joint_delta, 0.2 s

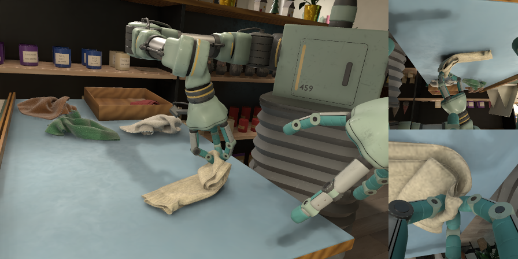R joints 90 45 -94 111 -99 98 69, 392 -162 68, -32 23 -92, -74 54 39, 7, tips 0 -14 145, 9 6 145, -9 5 144. L joints 91 25 -88 63 -84 104 7, 556 66 152, -30 -57 -77, 94 -6 -32, 142, tips 0 82 147, 71 -41 147, -71 -41 147. Torso joints 286. Base. Camera 996 91 320, -85 -45 -28, -50 86 10

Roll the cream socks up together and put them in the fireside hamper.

R485491501422569538390493t500507496i491494495m509495495 L500500500499500500500500
